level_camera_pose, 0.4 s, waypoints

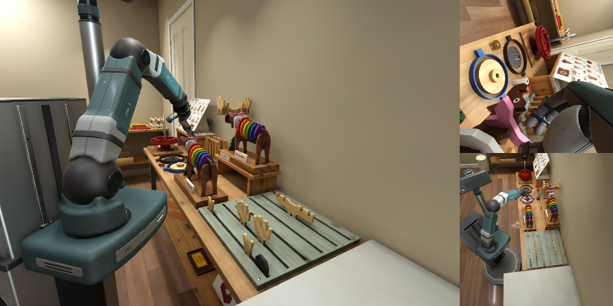R -191 208 1132, 46 85 23, -43 -1 90, 19, tips 15 30 125, 24 64 126, 7 64 125. Base. Camera 1254, 1 26 97, 100 -3 0
R452552533546585523457499590019t500500500i500500500m500500500 B500500500

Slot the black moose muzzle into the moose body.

R462539531563566542445500583023t500498500i500502500m500503500
